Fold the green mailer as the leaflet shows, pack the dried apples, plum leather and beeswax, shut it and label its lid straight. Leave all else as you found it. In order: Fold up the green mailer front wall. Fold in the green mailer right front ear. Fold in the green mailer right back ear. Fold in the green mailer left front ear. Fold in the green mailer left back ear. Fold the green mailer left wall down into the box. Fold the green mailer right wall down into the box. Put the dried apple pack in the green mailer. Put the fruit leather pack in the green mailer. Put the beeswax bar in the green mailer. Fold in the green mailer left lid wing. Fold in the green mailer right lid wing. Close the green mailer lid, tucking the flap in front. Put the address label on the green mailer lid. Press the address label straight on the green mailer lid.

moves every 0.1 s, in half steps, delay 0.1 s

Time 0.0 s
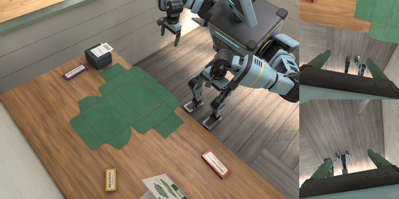C554 R543708513500600499438500578110e525665587 L583702409500600500438500578110e657659386

hold
B503498501
B511493502
B522486504
B533479505
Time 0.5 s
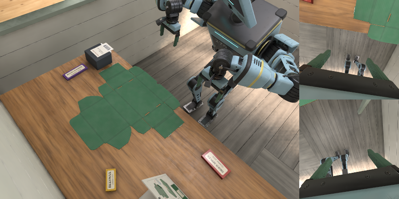C554 R538707512499600499437500578110e519665586 L579702408499600500437499578110e653659385

B543474507
B548471508
B552468509
B553467509
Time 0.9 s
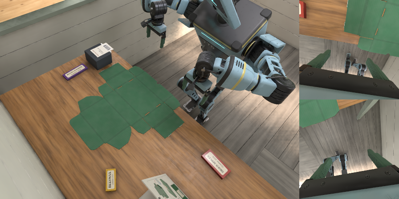C554 R514707506499600499436500577110e494665579 L558702403500600500435499576110e632659382

B552468508
B548470508
B542474507
B534479506
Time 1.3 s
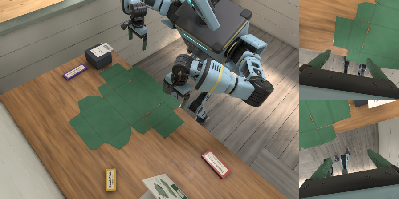C554 R492708500500600499434500575110e474665574 L538702398500600500434500575110e615659379

B523486504
B512493502
hold
hold
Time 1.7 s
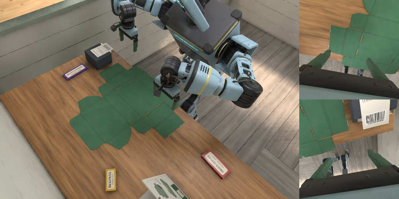C554 R482708497500600499433500574110e460665570 L529702395500600500433500574110e604659377

hold
hold
hold
hold
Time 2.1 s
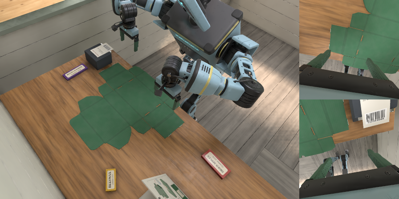C554 R483708497500600499433500574110e460665570 L530702396500600500433500574110e605659377

hold
R520504478500474502460 L484510509496500503474
R538510456501450504460 L467520517495500505500
R546512446501440504460 L461524520493500507500
R544510446501440504465 L463524520493500507500
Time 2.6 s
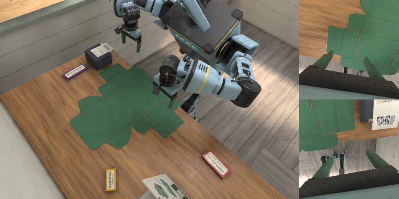C554 R488709491498600499417498556088e458664559 L525705398497600498433500574084e600660378

R546510446501440504500e495490424 L463524520493500507500
R546512446499440504500e501492422 L461524520493500507500
R547512448499442504500e505494424 L461522520493500507500
R547510448500442502500e507496425 L463522520493500507500
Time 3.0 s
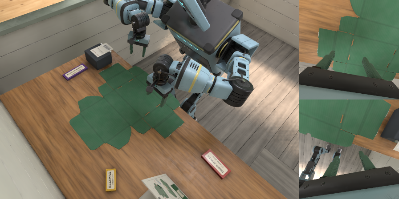C554 R498711479495600498401495514060e458663541 L517710402492599493433500574084e593661380

R546510446500440502500 L465524519493500507500
R544512446499440504500 L469528516493500507500
R544510446499442504500 L472530514493500507500
R545512448501442504500 L476532513495500507500e481506508
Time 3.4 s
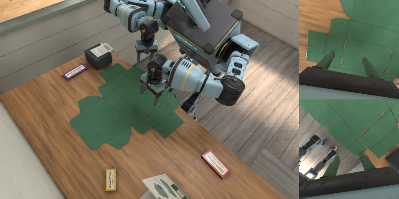C554 R508714468493600496405492470060e461663525 L510715406487598488433500574084e588663382

R541520449501440504500 L482534510
R534534455499444504500 L485536509
R518554466498466502500e509528465 L491542506
R505566476e504534479 L496544501
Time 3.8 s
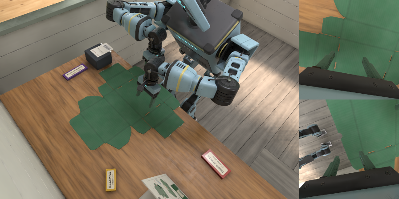C554 R516719457492599493426490434060e465668513 L506723409485598487433500574084e584666383

R502546487e500526490 L498528500
R502516498e500508498
hold
L502500500
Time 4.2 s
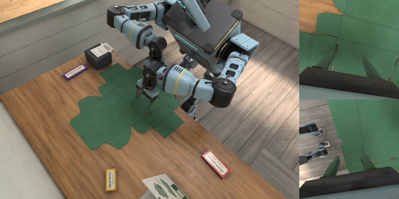C554 R516727455492599493427490433060e465671512 L505728409485598487433500574084e584668383

R498502498 L500504500
R495516497 L500520502
R493530495 L501536506
R495528495 L501536504
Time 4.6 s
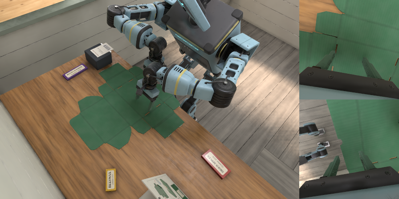C554 R516729455492599493426489433060e465671512 L506730409485598487433500574084e584669383

R497518496 L500528502
R500514498 L500526500498500500500
R500514500 L500534500
R498510498
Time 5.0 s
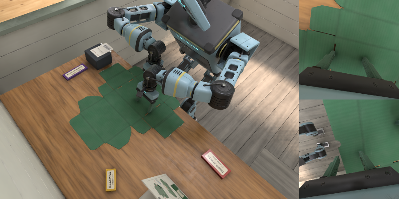C554 R515734454492599493427489433060e465675511 L506734409483598486433499574084e584671383

L500536500
hold
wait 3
R495502497
hold
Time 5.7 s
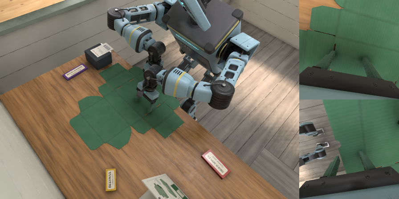C554 R515734454492599493427489433060e465675511 L506734409483598486433499574084e584672383

R495502497
hold
hold
R493500495 L500536500
R488498490 L500538500
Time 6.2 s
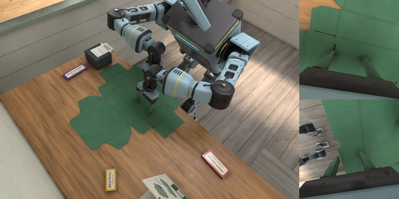C554 R515734454492599493427489433060e465675511 L506734409483598486433499574084e584672383

R487498488
R487500488 L500540500
R487500488
hold
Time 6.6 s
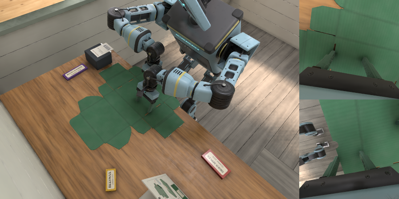C554 R514734453493600494427490433062e465675512 L506734409483597485433499574084e584672383

hold
hold
R490498490
R490492490
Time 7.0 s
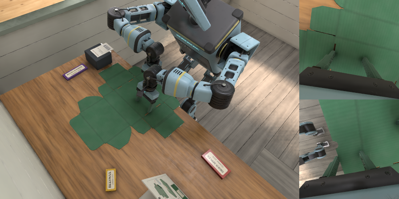C554 R514734453493600494427491433062e465675512 L506734409483597485433499574084e584672383

R490486490
R487478488
R487474486
R485470485
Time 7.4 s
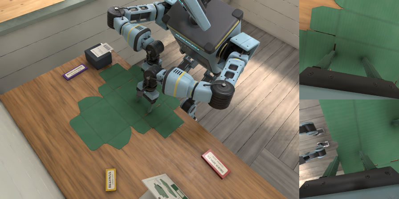C554 R513730453493600494427491433062e465674512 L506734409483597485432499574084e584672383

R482468481e502476502
R475466478e503472504
R471468479
R465472478
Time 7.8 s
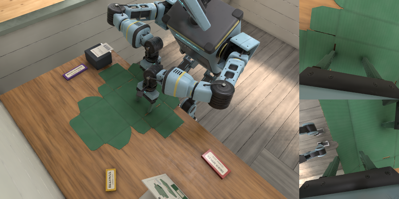C554 R510722450493600494427491433061e465669513 L505734409483597485432499574084e583671383

R464480481
R462484481
R471488487
R505488517493500507500
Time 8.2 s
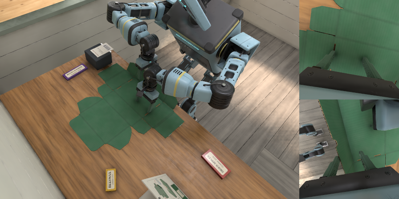C554 R505718448493600493426490433060e464667514 L505734409483597485432499573084e583671383

R542488549488500513460
R549502553489500515460
R541522543490500512460e505486497
R534530536490500512460e505490493
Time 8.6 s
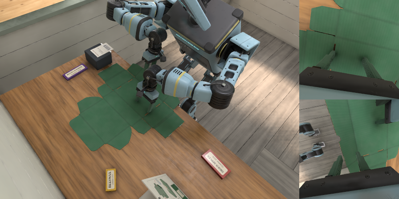C554 R514718458484597485428478434027e464664516 L505734409483597485432499573083e584671383

R531534535490500512500
R519556525488500513500
R507574515486500513500
R501552506491500508500
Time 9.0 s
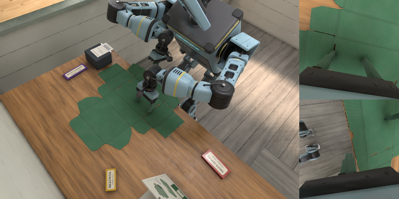C554 R519727464475594477430466437000e465665513 L505734409483597485432499573083e583672383

R500520500
hold
hold
R479494486502498500500
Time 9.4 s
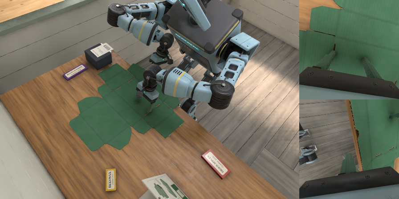C554 R519732464473593474431463438000e466669511 L505734409483597485432499573083e584672383

R462484473500496500500
R461470467500496500500
R465460466502498500500
R450460453507500493500
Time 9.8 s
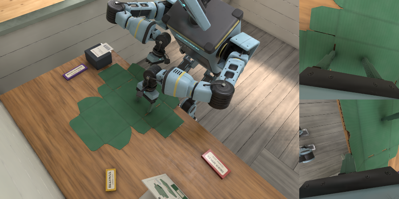C554 R512725459473593475433463436000e464666516 L505734409483597485432499573083e584672383

R437470441515500485500
R435490438518500480500e496504503
R436508437520500478500
R445528448520500478500
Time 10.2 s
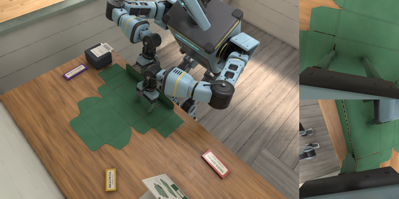C554 R502721449484598485429478433000e463666517 L505734409483597485432499574083e584672383

R457544458516500480500
R472556471508500490500
R482562479
R484564483
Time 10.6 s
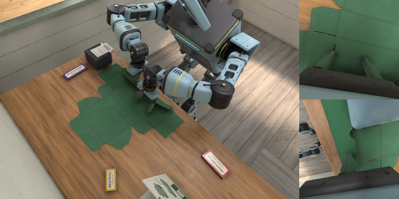C554 R495727442495600495428493431000e464672514 L505734409482597485432499573083e583672383

R489562488
hold
hold
hold
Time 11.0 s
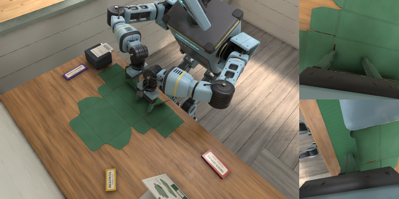C554 R494730441494600494428492431000e464673513 L505734409482597484432499574083e583672383

R497540495502500498500
hold
hold
R505498503500500500500e500488502
R515462513496500503500e500466510
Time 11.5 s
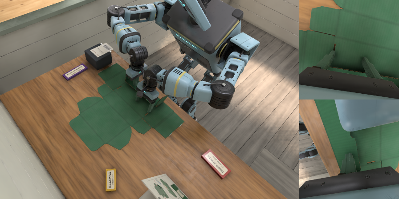C554 R494730441494600494428491431000e464673513 L505734409482597485432499574083e584672383

R530450529488500511500
R543458542480500520500
R553482551478500523500
R551502553482502520500
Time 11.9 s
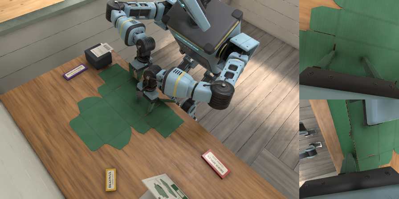C554 R500721447485598486429479433000e463666517 L505734409483597485432499573083e584672383

R527520554493508505500
R500530551506516489500
R485532548512520479500
R482528542512520479500e483518546
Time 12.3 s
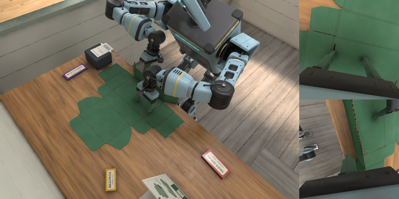C554 R507724459479596480426471439000e462666522 L505734409483597485432499574083e583672383

R478524535515518481500
R475520529516516480500
R472518524516516480500
R467514521515518481500
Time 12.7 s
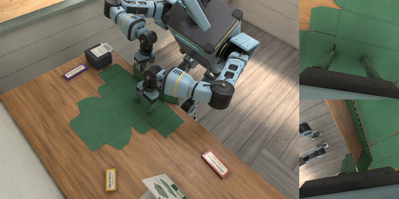C554 R502729468491599492415489448000e458670531 L505734409483597485432499574083e584672383

R449510518510524488500
R431504512503532495500
R420504489502534500500
R419504463502534500500e500496500
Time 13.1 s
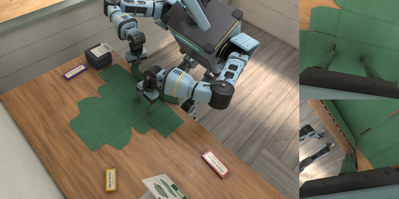C554 R490730472500600499406500467000e456674541 L505734409483597485432499574083e584672383

R436504435500534500500
R463500416500532500500
R500502410509532494500
R532502416518532486500
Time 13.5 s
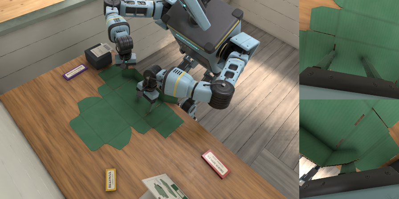C554 R479730458502600501400502491000e459674528 L505734409483597485432499574083e584671383

R556504436521532484500
R570504462520532486500e527500431
R567502487513532493500
R556500503508530500500
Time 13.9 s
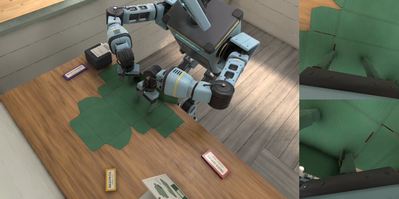C554 R490731447513598513402511514000e464675514 L505734409483597485432499573083e583672383

R534502507505530503500
R507502503503532504500
R466504495501532506500
R425504494498532511500
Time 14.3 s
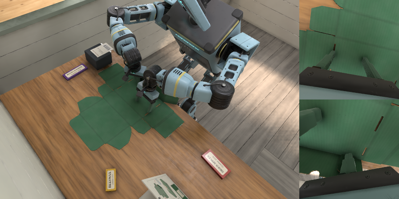C554 R497730448514598513409508540000e464673513 L505734409483597485433499574084e584672383

R409504522489532516500e476488562
R411502544482532520540e469480592
R412490518482530512540
R407480474486528501540
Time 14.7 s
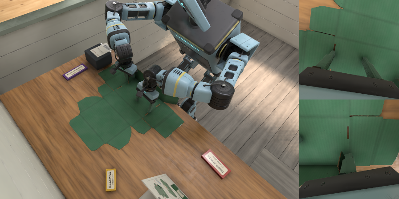C554 R479730453504600502420502560008e459671527 L505734409483597485433499574084e584672382

R404486450491524496540
R407496443493518495531
R410506438493510495500e514510448
R416516439
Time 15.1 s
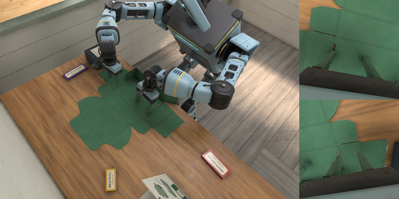C554 R459727443507600493431509572060e461673521 L505734409483597485433499574084e584672383

R449528461
R482536483
R497532495
R501524496
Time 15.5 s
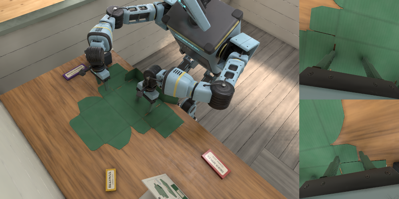C554 R450732436507599492432510572060e463677515 L505734409483597485433499574084e584672383

R504514491
R507508486
R513508483
R513506483
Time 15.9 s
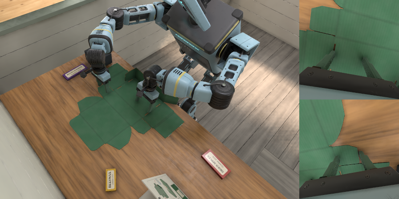C554 R451734436506600493432510573061e463677514 L505734409483597485433499574084e584672383

R511506485
R511506485
hold
hold
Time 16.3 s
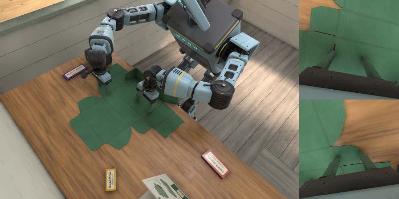C554 R451734435505600494432508573063e464677513 L505734409483597485433499574084e584672382

R508504488
R504502491497500495500
R504496491
R506488489
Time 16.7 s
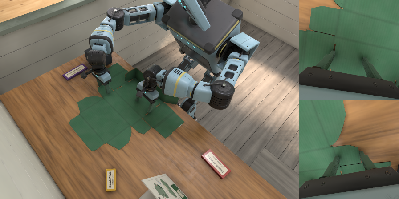C554 R451733435506600494433509573062e464677513 L505734409483597485433499574084e584672383

R508482488
R507478486
R511476484
R513474481e507480493
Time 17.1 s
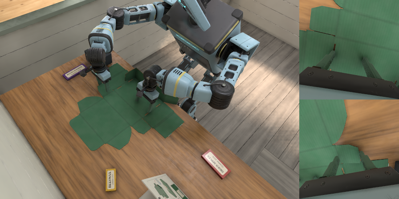C554 R451728435506600494433509573062e464675513 L505734409483597485433499574084e584672383

R516474478
R519474474
R523476471
R528480466
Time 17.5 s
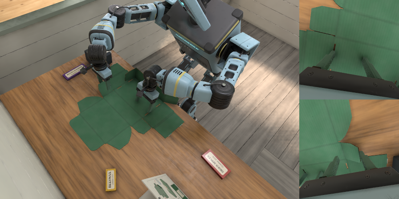C554 R454722432506600494433509574062e465671511 L505734409483597485433499574084e584672383

R531484463
R526490466495498495500
R488498502487498488500
R450506536482498481500
